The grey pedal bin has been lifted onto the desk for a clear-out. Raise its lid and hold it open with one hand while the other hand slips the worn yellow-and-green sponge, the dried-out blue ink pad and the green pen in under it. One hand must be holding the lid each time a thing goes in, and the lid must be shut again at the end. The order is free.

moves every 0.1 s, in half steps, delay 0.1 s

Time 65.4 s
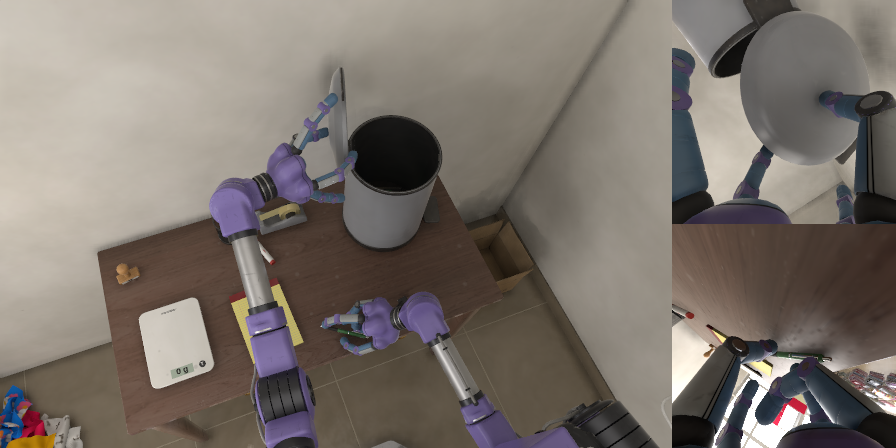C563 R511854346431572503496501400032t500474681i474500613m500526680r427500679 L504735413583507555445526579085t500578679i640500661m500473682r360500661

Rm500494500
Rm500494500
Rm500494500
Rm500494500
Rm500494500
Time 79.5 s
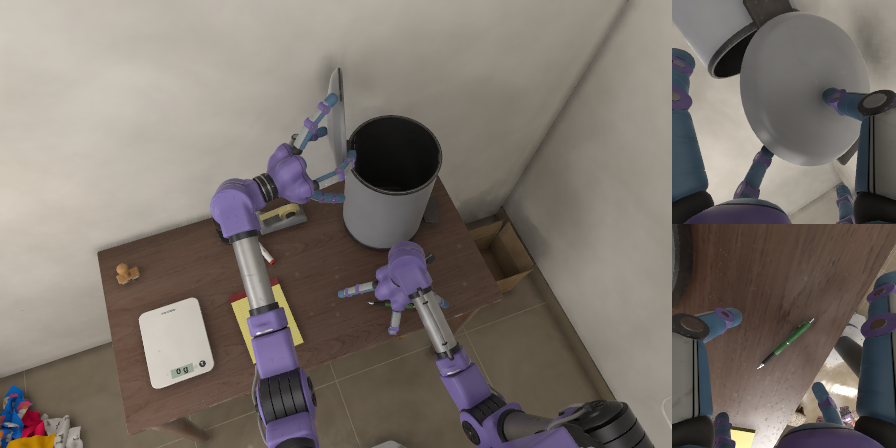C563 R544846365500600500492500400144t500414679i642500661m500577679r354500658 L504734413582508556444526579088t500583679i640500661m500475680r360500661

Rt500508500m500488500 L500500500t500500501
Rt500508500m500488500 Lt500501501
Rt500509500m500488500 Lt500502501
Rt500509500m500488500
Rt500511500m500488500
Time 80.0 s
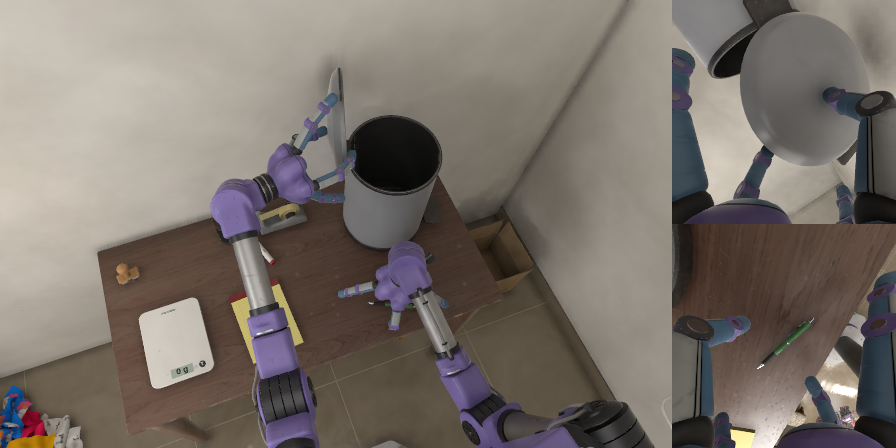C563 R544846365500600500492500400112t500428679i642500661m500559679r354500658 L504734413582508557444526579090t500585680i640500661m500475680r360500661

Rt500512500m500488500
Rt500512500m500488496
Rt500512500m500488491
Rt500512500m500490490
Rt500513498m500487488
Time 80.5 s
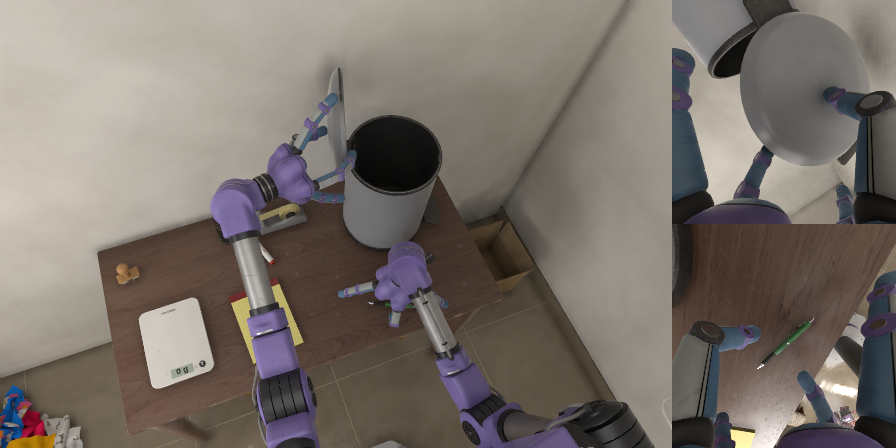C563 R544846365500600500492500400073t500447679i642500661m500540671r354500658 L504734413582508556444526579090t500585680i640500661m500475680r360500661

Rt500513493m500488492
Rt500512489m500489495
Rt500511488
Rt500511491m500495500
Rt500509495
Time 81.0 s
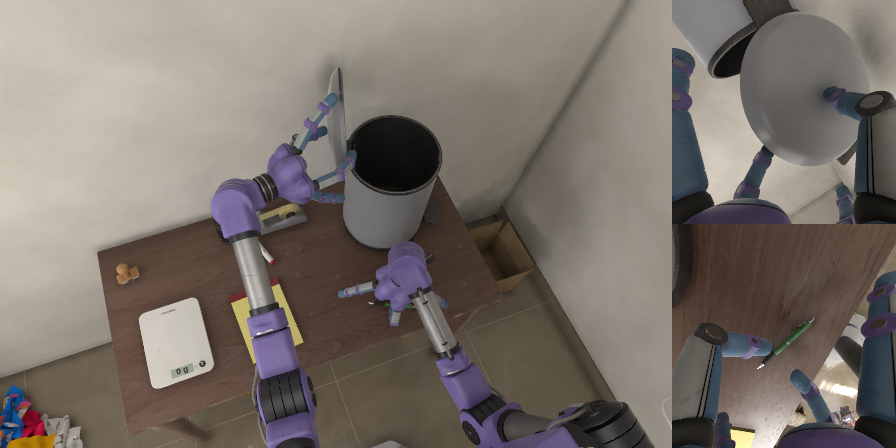C563 R544846365500600500492500400039t500467665i642500661m500526663r354500658 L504734413582508556444526579090t500585680i640500661m500475680r360500661

Rt500507498
Rt500505500
Rt500501500
Rt500498498i503500498m500494496r502500502
Rt500502500i505500496m500500499r500499500 Lt500487499m500508499
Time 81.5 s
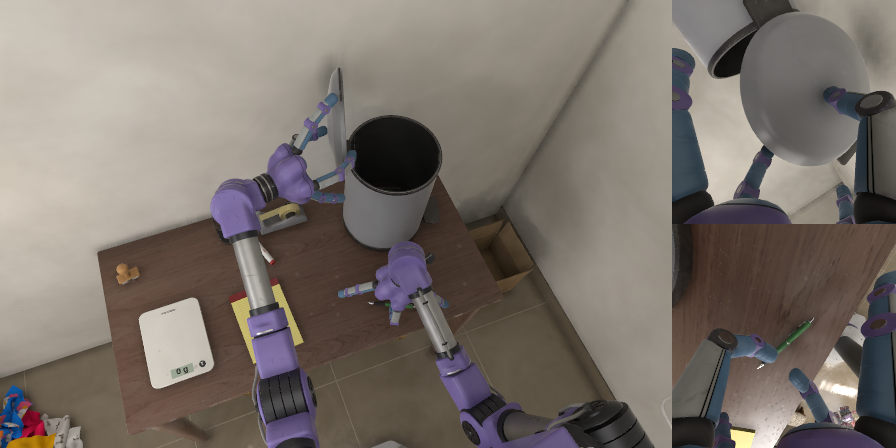C563 R544846365500600500492500400030t500474663i643500661m500523662r354500658 L504734413582508556444526579090t500585680i640500661m500475680r360500661

Ri503500497m500501500r500500499 Lt500484499m499506499
Rm500503502 Lt500481499m499507499
Rt500501500i502500498r497500498 Lt500479498m498510497
Rr497500497 Lt500478497m499512495
Rr496500497 Lt500481497
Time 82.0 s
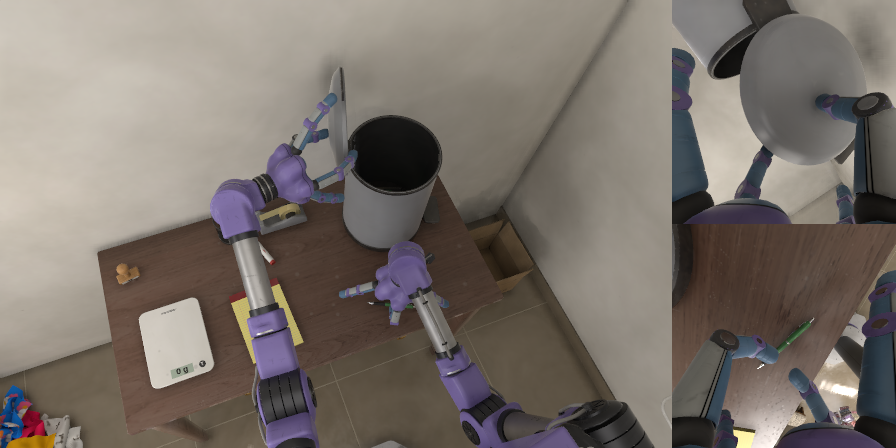C563 R544846365500600500492500400028t500476663i644500660m500524663r355500659 L503735413582508557443525578077t500569678i640500661m500472684r360500661

hold
hold
hold
hold
R500510500
R500518502
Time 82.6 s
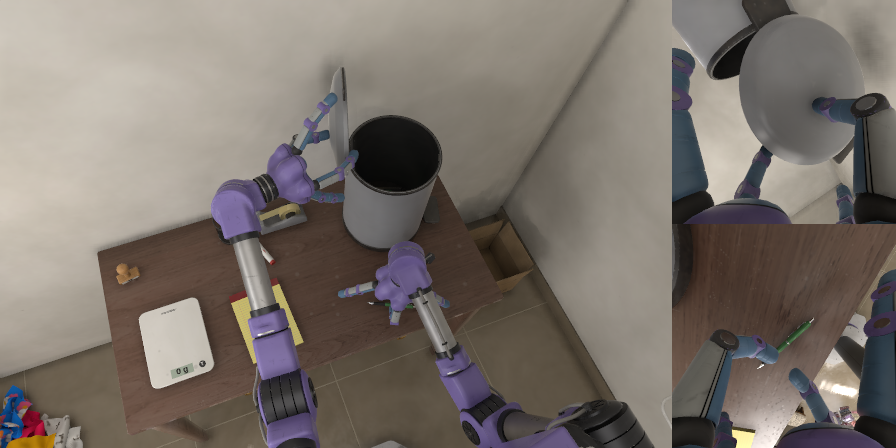C563 R544847365500600500492500400028t500476663i645500659m500524663r355500658 L504734413581508558442525578075t500566678i640500661m500471684r360500661

R500524502
R500522502
hold
R500504500
hold
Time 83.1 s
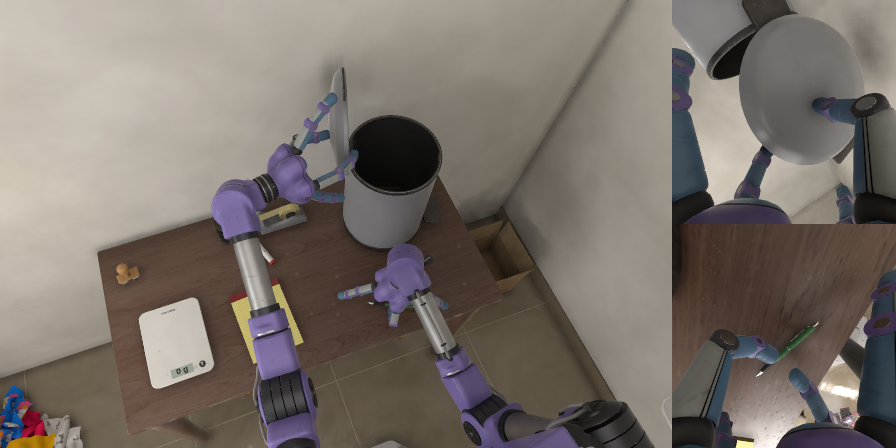C563 R543851366500600500492500400028t500476663i645500659m500524663r355500658 L504734413581508558442525578075t500566678i640500661m500471684r360500661

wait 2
R500510500
R500518500
R500524500
R500522500
R500524500
